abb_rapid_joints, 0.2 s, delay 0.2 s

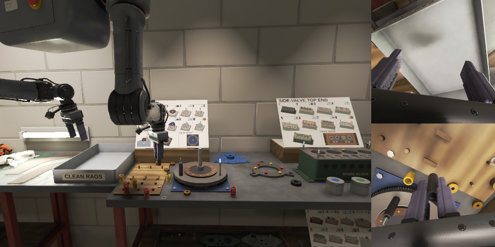R joints -15 5 -17 102 -2 -86 53, 321 -156 106, 0 0 -100, 56 83 0, 17. L joints -47 11 -11 136 1 -77 -2, 203 199 207, 19 -6 -98, 28 96 0, 94. Torso joints 671. Base. Camera -474 -597 419, 92 35 -18, 35 -94 -2
T_ROB_R: MoveAbsJ [-15.2,4.6,-16.5,102.0,-1.7,-86.1,53.0], vmax, fine, tool0;
T_ROB_R: g_MoveTo 16.9;
T_ROB_L: MoveAbsJ [-47.1,10.6,-10.6,136.0,0.9,-76.7,-2.0], vmax, fine, tool0;
T_ROB_L: g_MoveTo 94.0;
Set_torso [670.8];
Set_base [0.0,0.0,0.0];

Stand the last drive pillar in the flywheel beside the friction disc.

T_ROB_R: MoveAbsJ [-16.8,0.2,-0.3,108.3,-2.6,-91.6,45.6], vmax, fine, tool0;
T_ROB_R: g_MoveTo 0.2;
T_ROB_L: MoveAbsJ [-47.0,10.7,-10.7,135.9,0.9,-76.7,-1.9], vmax, fine, tool0;
Set_base [0.2,0.1,0.0];
